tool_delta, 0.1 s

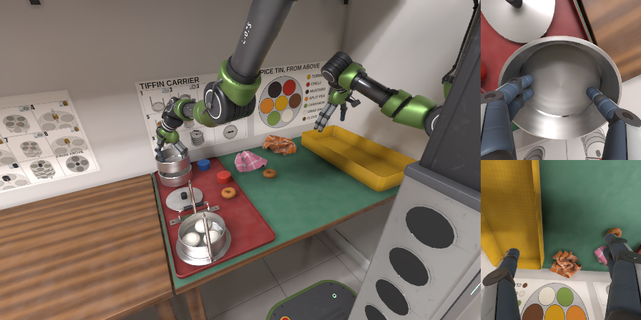R 354 336 858, -7 98 16, -84 3 -55, 126, tips 0 -75 146, 12 74 147, -12 74 147. L -306 468 827, 0 100 0, -98 0 19, 82, tips 0 49 146, 12 -50 147, -12 -50 147. Base. Camera 570, -2 50 87, 100 4 0

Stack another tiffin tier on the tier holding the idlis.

R500500500 L500500500500500500544t500533491i500469490m500467489
